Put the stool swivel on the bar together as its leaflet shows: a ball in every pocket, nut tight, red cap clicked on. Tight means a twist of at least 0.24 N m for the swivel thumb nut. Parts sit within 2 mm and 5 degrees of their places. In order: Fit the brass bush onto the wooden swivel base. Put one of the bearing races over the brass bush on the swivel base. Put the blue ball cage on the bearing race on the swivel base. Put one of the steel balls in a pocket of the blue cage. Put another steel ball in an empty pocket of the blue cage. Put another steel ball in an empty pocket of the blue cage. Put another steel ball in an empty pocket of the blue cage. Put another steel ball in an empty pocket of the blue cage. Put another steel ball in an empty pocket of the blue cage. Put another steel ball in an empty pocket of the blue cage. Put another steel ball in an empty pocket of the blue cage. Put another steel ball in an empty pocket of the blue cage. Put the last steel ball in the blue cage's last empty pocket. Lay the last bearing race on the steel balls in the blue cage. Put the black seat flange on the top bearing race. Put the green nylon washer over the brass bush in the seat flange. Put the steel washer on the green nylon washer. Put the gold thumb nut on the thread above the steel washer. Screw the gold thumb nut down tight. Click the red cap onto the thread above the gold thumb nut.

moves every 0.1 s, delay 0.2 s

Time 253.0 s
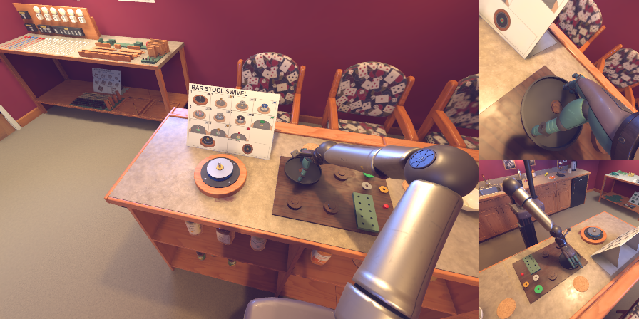C547 R571685406496600496502504600096t540489621i512610622m504653602r488612621l461625583e591578312

R500481498t496498500i499499500r501496502e501492494
R500481499t496499500
R500488499t498504501
R500494499t501505501
hold
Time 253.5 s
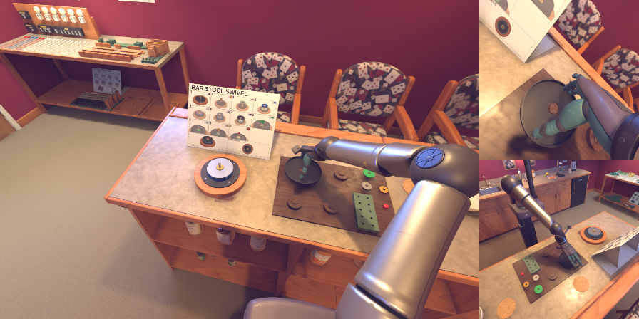C547 R571680406495600495502505600096t534487622i510608622m504653602r489608624l461625583e591575310

Rt502502501
Rt502501500
Rt483497500i509498502m500478516r498500498l505492509
Rt482496500m500454523l511480519
Rt483497500i508498502m499464518r499500498
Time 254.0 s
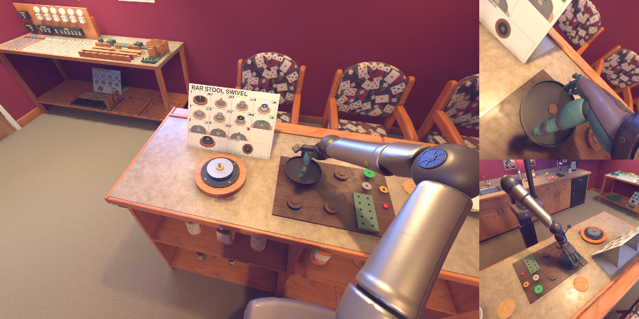C547 R571679406495600495502505600096t537492623i510608622m504653603r489607624l461625583e591575310

Ri504499501m499481507
Rt496499500m500492502
Ri501500500
hold
Rm500498500
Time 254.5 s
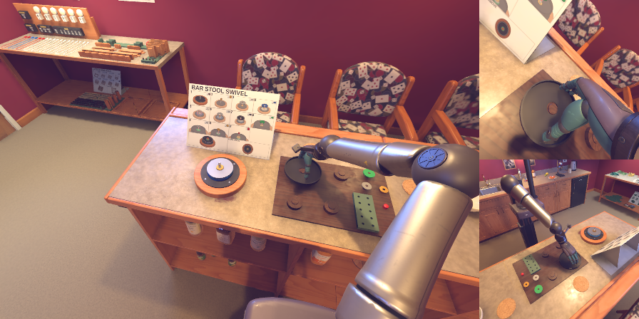C547 R571679406495600495502505600096t516488623i521606624m504610625r488607621l472605602e591575310

hold
Rt502500500i501507497m500510498r499506498l498505497
Rm500514496l497504498
Rm500514496l495503498
Ri501506498m500514495l496503498
Ri501506498m500513494l497503497
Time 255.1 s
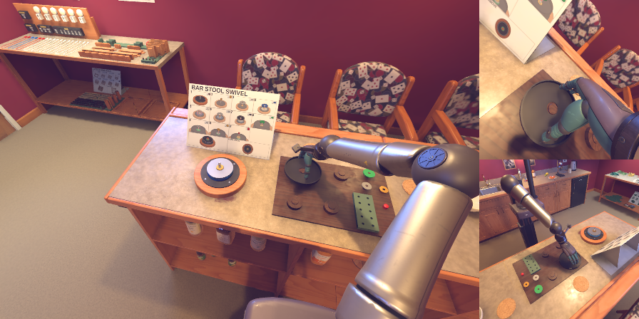C547 R571679406495600495502505600096t517488623i521607624m504617623r487612620l469608600e591575310

Ri500507497m500513493l498504497
Ri500505498m500513492l499504497
Rm500510493l499504497
Rm500508495l499504497
Rm500505496l499503497
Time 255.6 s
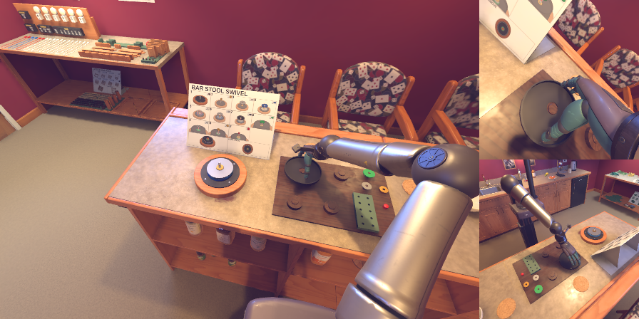C547 R571679406495600495502505600096t517488623i522614621m504638613r487613620l465613596e591575310

Rm500504498l499503497
Rm500504498l499503497
hold
Rm501504497l499503497
Rt498500500m501504496l499503497
Rm500504496l499503497
Rt499500500m500503497l499503496
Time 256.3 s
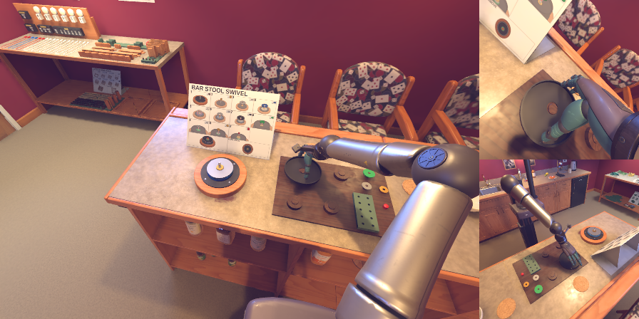C547 R571679406495600495502505600096t517488623i522614620m504649606r487613620l464616593e591575310

Rm500502498l499503496
Rl499503496
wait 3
Rl499503496
hold
hold
R497507500
R495514501l499503496
R495519501
R497517500
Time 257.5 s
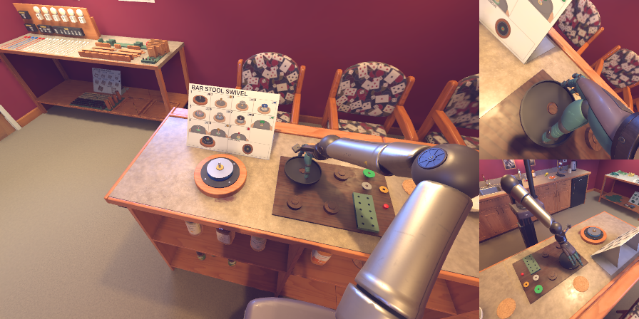C547 R571679406495600495502505600096t516488623i522614620m504653602r487613620l464619590e591575310

R500511499
R500505498
Rl499503496
Rr500499501
Rr500498502
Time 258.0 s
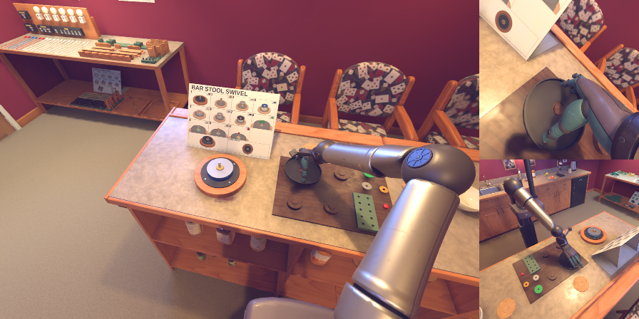C547 R569685407495600495502505600096t516488623i522615620m505653602r487613619l463620589e590578313

Rt500495498i501506496r499507497
Rt500486494i502505497r498513494l498503496
Rt501482491i501505497r497513493
Rt502483491i502505497r496512493
Rt507483491r495512493l499503496
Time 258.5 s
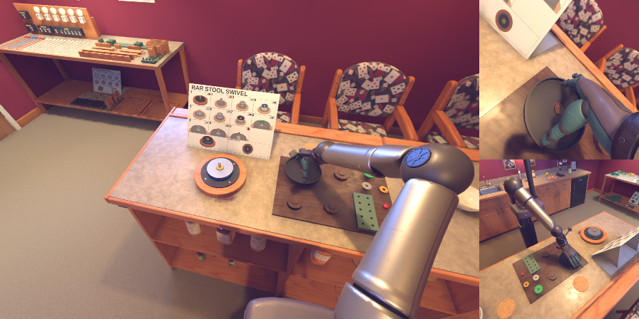C547 R569686407495600495502505600096t516484621i523616620m505653602r487617618l463621588e589578313

Rt502483491i502505497r494512493
Rt502483490l499503496
Ri501505497r494512493l499503496
Rt502482489r494512493
Rt501482490l499503496
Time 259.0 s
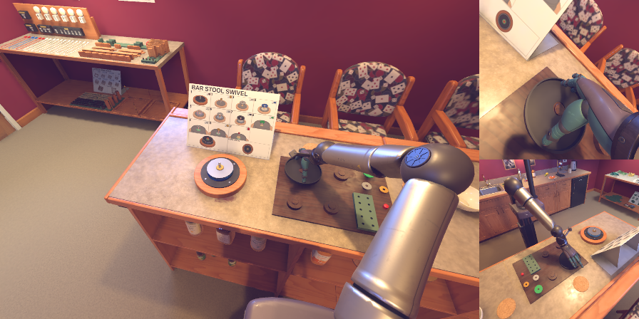C547 R569686407495600496502505600096t514483621i523617619m505653602r486617618l462623586e589578313

hold
hold
R500500498
R499500497
hold
R499499497
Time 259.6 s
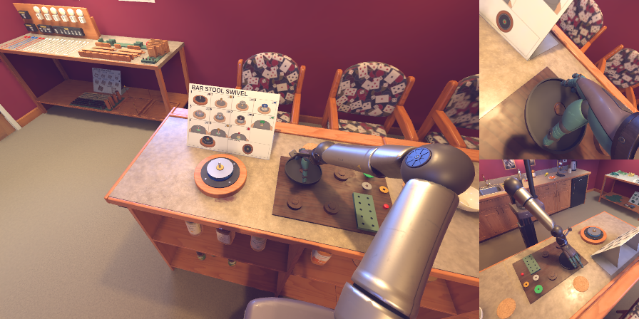C547 R569686406495600496502505600096t513483621i523616620m505653602r485617618l461626582e589578313

R499498498
R499497498
R500496499
R500495499
R500494499
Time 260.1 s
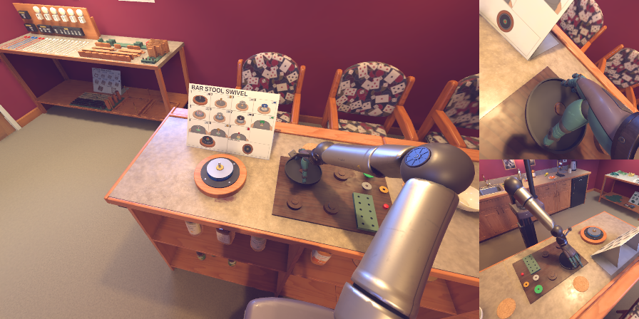C547 R569686406495600495502505600096t512484621i523617619m505653602r484617618l461626582e589577313

R500494499
hold
hold
hold
hold
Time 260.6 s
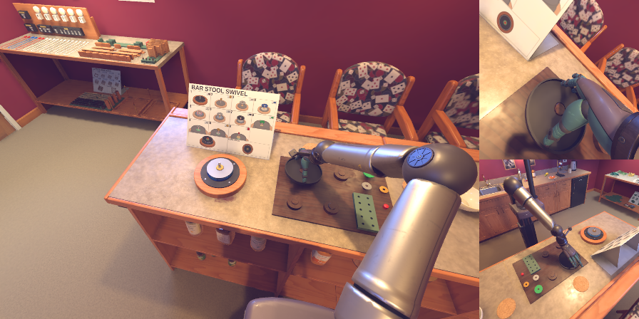C547 R569685406495600494502506600096t512484621i523616620m505653602r483617618l461626582e589577312

R500497499
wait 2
R500500499
R500502499
R500504499
R500505499
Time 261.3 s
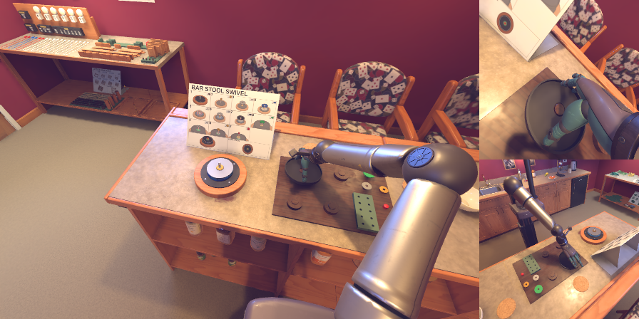C547 R569685406495600495502505600096t512483621i523616620m505653602r482617618l461626582e589577312

R500506498
R500506498
hold
hold
hold
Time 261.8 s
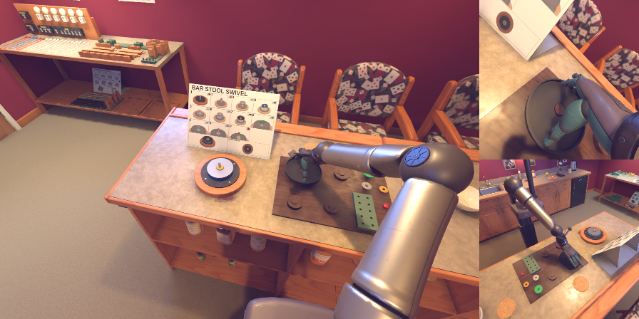C547 R569685407496600496502504600096t512483621i524616620m505653602r483617618l461626582e589577314

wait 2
R499501498
R499500498
R499499498
R500498498
R500497498
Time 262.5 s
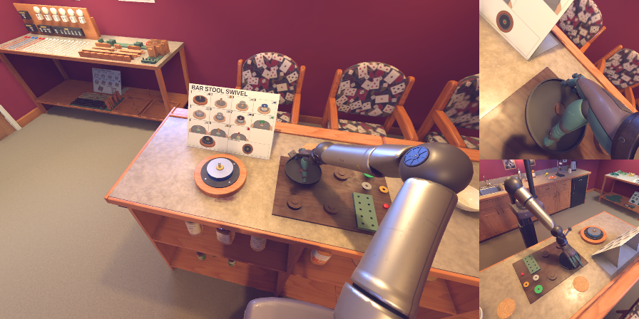C547 R569686406496600496502504600096t512483621i523616620m505653602r483617618l461626582e588577314

R500496498
R500495498
R500494499
hold
hold
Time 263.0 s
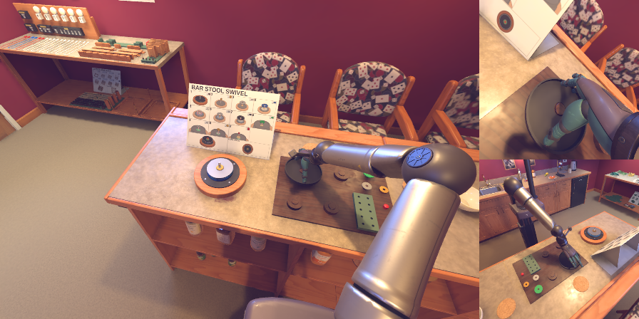C547 R569685406495600495502506600096t512483621i523616620m505653602r483617618l461626582e589577313

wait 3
R500496499
R500495498
R500494498
R500493498
R500490499
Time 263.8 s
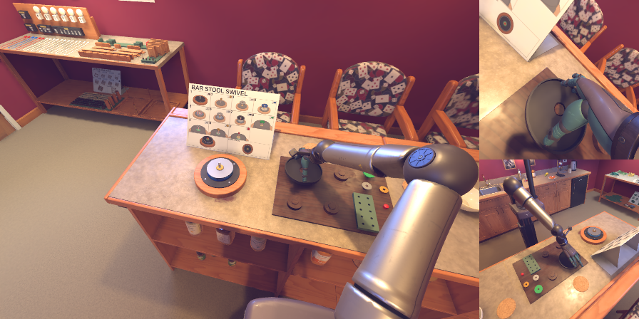C547 R569684406495600495502506600096t512483621i523616620m505653602r483617618l461626582e590577312

R500490499
R500491499
R500493499e498498500
R500494499e497498501
hold
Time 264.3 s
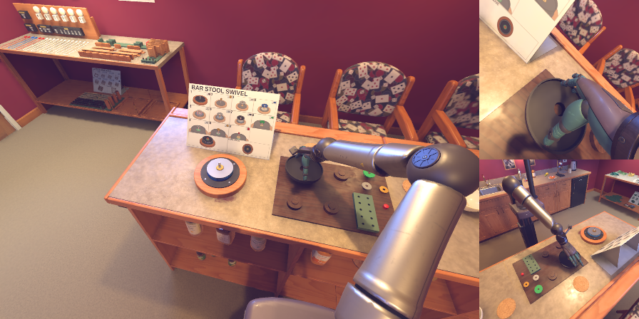C547 R569682406495600495502506600096t512483621i523616620m505653602r483617618l461626582e590576311

hold
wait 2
R500488499
R500479499
R500470499
R498469498
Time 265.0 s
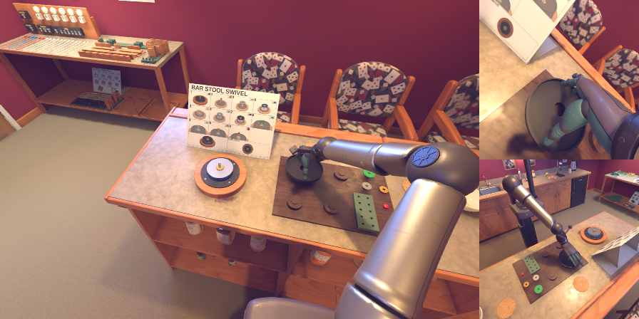C547 R569681406495600494502506600096t512483621i523616620m505653602r483617618l461626582e590575311

R495472498500499499500
R492477498
R487483498500498500500
R482487498
R475490498500497500500e487493504
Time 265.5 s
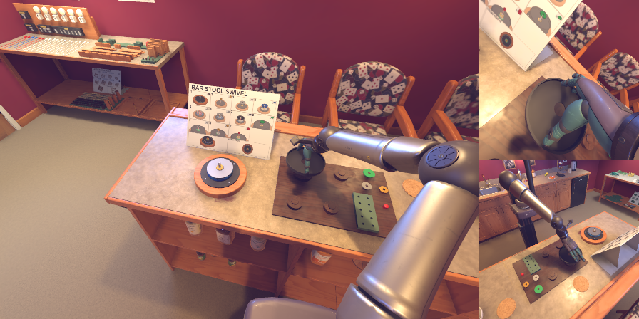C547 R567669406496600495501505600096t512483621i523616620m505653602r483617618l461626582e590570307

R468493498500497500500
R460494498501496500500
R453494497501496500500
R445493497501494500500
R440493496501494500500e469494512
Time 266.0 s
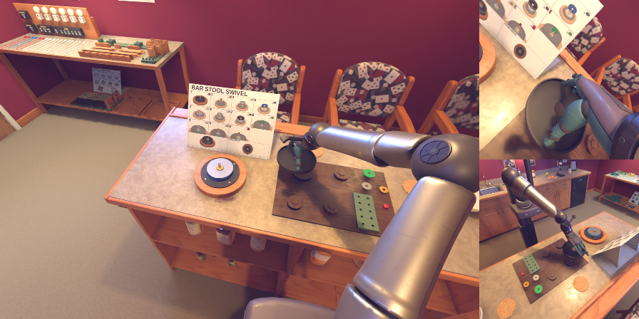C547 R556666406495600494497505600096t512483621i523616620m505653602r483617618l461626582e585567308

R436493496501494500500e466495512
R435493496501494500500e464496512
R434493496500493500500e466499512
R435493496500493500500
R436493496501493500500
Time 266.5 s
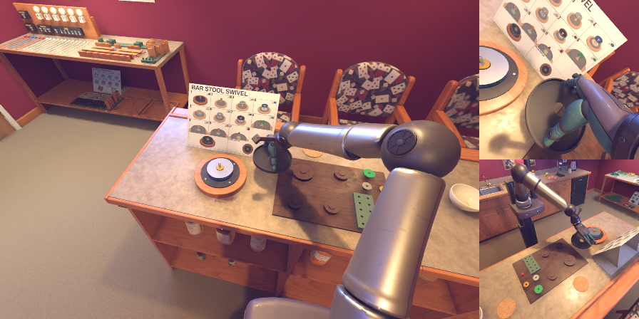C547 R530664405496600495489504599096t512483621i523616620m505653602r483617618l461626582e572564312

R437493496501494500500
R440493496501494500500
R444493497501494500500e470507510
R451494496501495500500e473507509
R458494497501496500500e476507507
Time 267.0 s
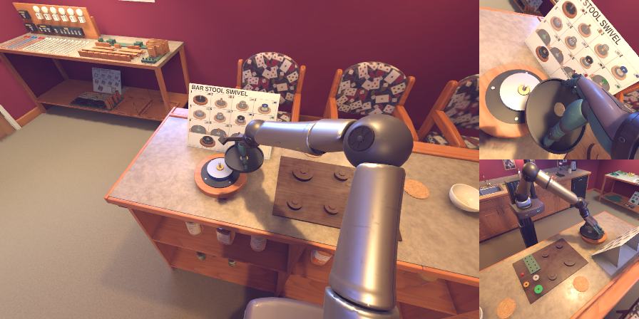C547 R502663404496600495479504598096t512483621i523616620m505653602r483617618l461626582e558565318

R467496497501497500500e481507506
R474497497501497500500e484507506
R481501498e487507506
R486506498500498501500e489507506
R493510498e491508506
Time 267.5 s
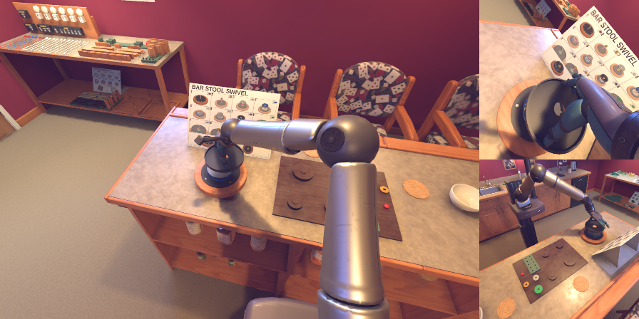C547 R484662403497600496473503596096t512483621i523616620m505653602r483617618l461626582e549568320

R497511498e494507505
R500507498501500500500e496505504
Re498503502
hold
hold
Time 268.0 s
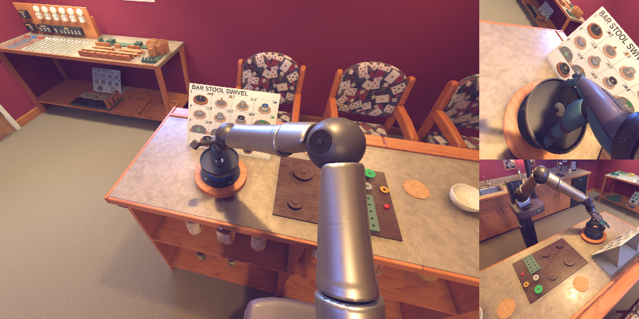C547 R480666403496600495471503596096t512483621i523616620m505653602r483617618l461626582e545571322

hold
hold
hold
hold
R502496498
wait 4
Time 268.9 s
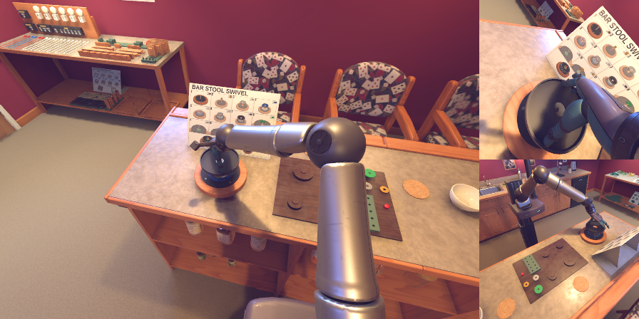C547 R480666403496600496471503596096t512483621i523616620m505653602r483617618l461626582e545570322

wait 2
R500507499
R500517499500500500500
R500522499
R500520499
R501514499500500500500
R501510498
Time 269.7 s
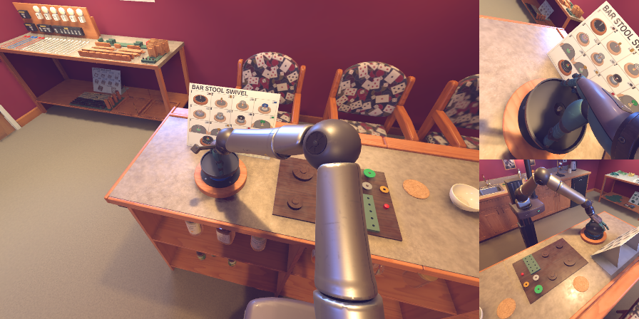C547 R480672403496600495471503596096t512483621i523616620m505653602r483617618l461626582e544573324

R501504498
hold
R501498498
hold
hold
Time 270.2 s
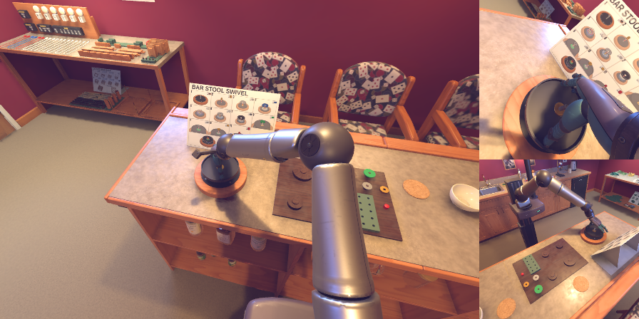C547 R479677403496600495471504596096t512483621i523616620m505653602r483617618l461626582e543575325

hold
Rt507497500i498494503r505493502l500499501
Rt510503502i497490504r507489504
Rt511503502i495487505r506491503l501499501
R501501498t507502501i499498501r503494502l501498502
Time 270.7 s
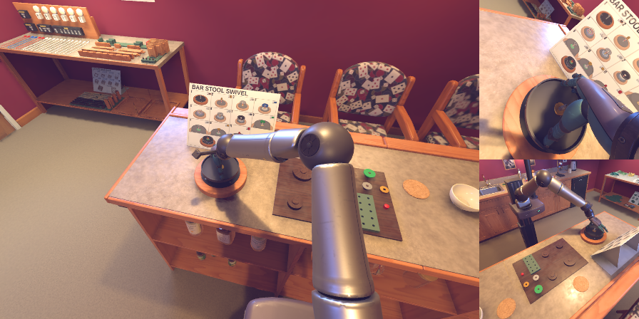C547 R480677403496600495471503596096t513483621i523616620m505653602r483616618l461626582e543575325

Rt498501500i501506498
Rt493501500i504506498
Rt491501500i504505498
Ri502505498
Ri499503499
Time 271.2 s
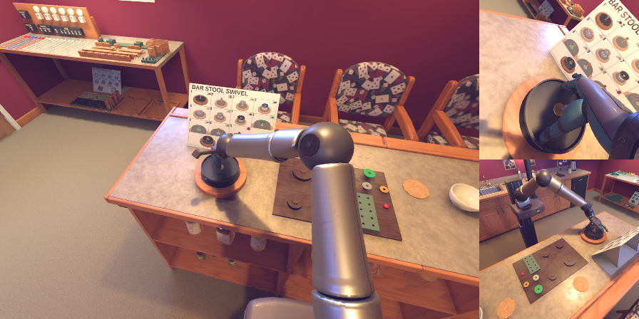C547 R479676404496600496471503596096t520486622i521609623m505653602r490607622l462623585e543575325

Ri498501499
hold
hold
Ri500499501
R501500498i500498501
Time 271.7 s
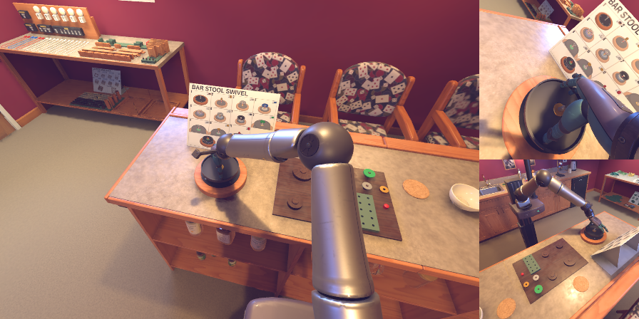C547 R479676404496600496471503596096t514487623i522611622m505653602r490607622l462623585e543575325

R501494498i500499501
R501487498i500501500e503496498
R501483498e504494497
R501483498e503494497
R501489498e502497499
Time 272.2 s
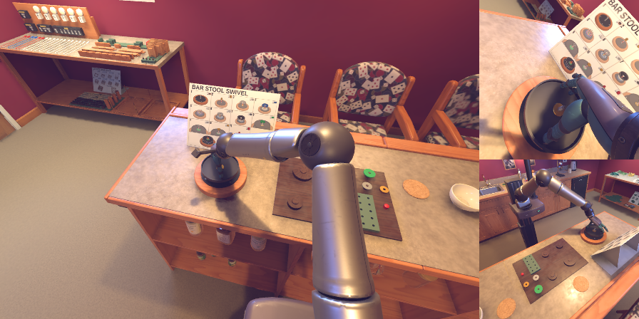C547 R479675403496600496471503596096t514487623i522611622m505653602r490606622l462623585e543574325

hold
hold
hold
hold
Ri500501500m500498502r500498500
Rt501500500i501499500m501487511r499480500l501493507
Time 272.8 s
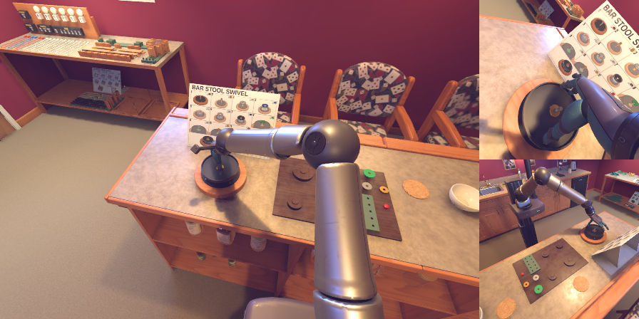C547 R480671403496600495471503596096t514487623i522610622m505653602r490606622l462623585e544573324

Ri502497502m501478517r499448486l507461520
Rt501501501i502496502m502466518r500439457l515426503
Rm501468513r501459447l515427469
Rm501478507r501486460l509457459
Rm500489502
Rl500499490
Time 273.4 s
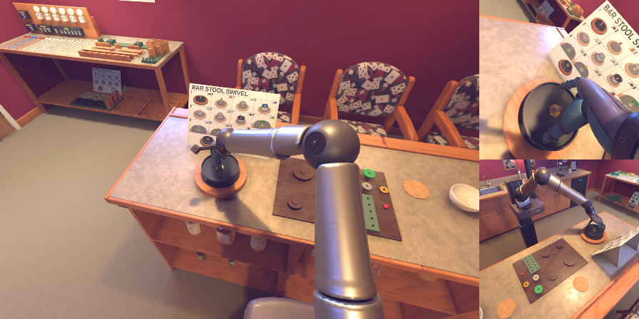C547 R480671403496600495471503596096t515488623i524607624m506618623r489541583l476550590e544573324

R501497499t500510501i500495501m500492500l501500495
R501488499t500517501i500488501m500487500
R503478498i500486501m500488500
R508475498500501500500t500511500i500488500m500488500
R515479498500502500500t500503500i500499500m500498500
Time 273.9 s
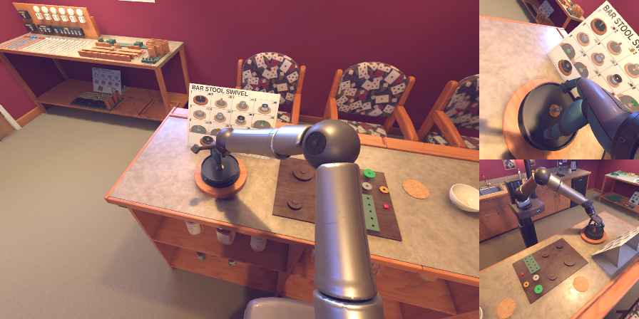C547 R480670403496600495471504596088t515497624i524600625m506601625r490540567l479539560e545572324

R527488499500503500500t500509500i500498500m500496500r500501499l500500499
R538495499500505500500t500502500i500495500m500495500l500499500
R552501499500506500500i500496500m500495500l500499500e521489490
R561502499500508500500i500501500m500499500l500500501
R566503499500508499500i500498500m500498500l500501500
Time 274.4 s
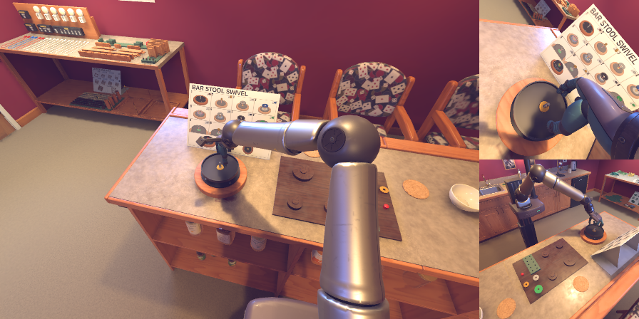C547 R487663403496600495474503597064t515511624i524589625m506590625r490540566l479539559e551568320

R567503499500508499500
R567503499500508499500i500497500
R567503499501508499500e525494488
R567503499501508499500e524495488
R567504498501508499500e524497489
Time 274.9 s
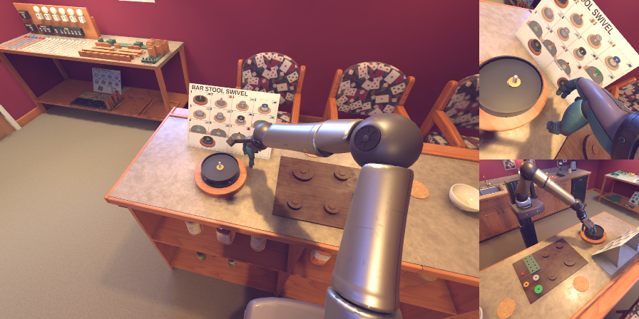C547 R515664403497600496486503599062t515509624i524585625m506586625r490541566l478539560e562563315

R567503499500509500500e527500490
R567503499500509500500
R567503499500509500500
R567503499501508499500
R567503499501508499500e528507490
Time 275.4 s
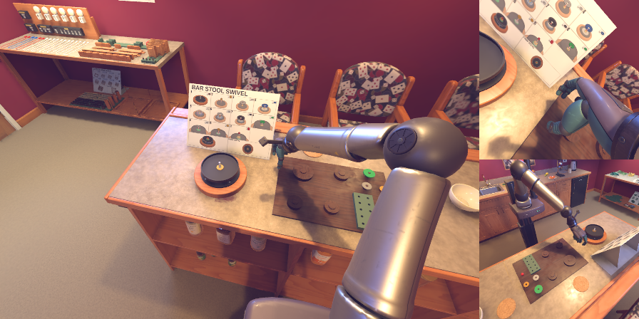C547 R544666404497600497499503600062t515509624i524585626m506586625r490541566l478539560e573562310

R567503499501508499500e527508491
R567504499500508499500e527510491
R567503499500508499500
R567503499500509499500
R566504498501509499500
